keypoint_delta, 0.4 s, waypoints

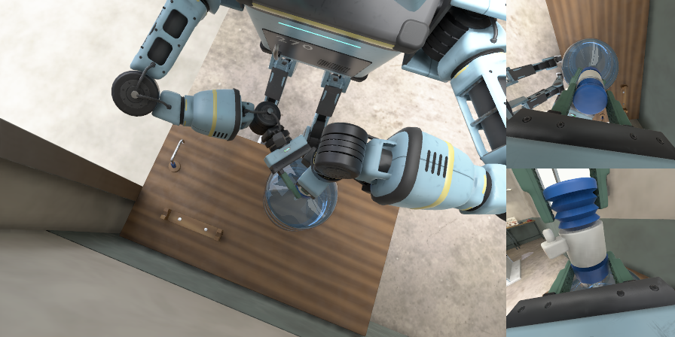R 137 731 132, 53 13 -84, -84 -2 -54, 58. L 138 642 132, 1 100 -1, -68 0 -73, 53. Base. Camera 1053, 0 97 24, 100 0 0

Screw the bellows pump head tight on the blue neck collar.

R500501500492500495508500505 L499501501490500520510500480 B500500500
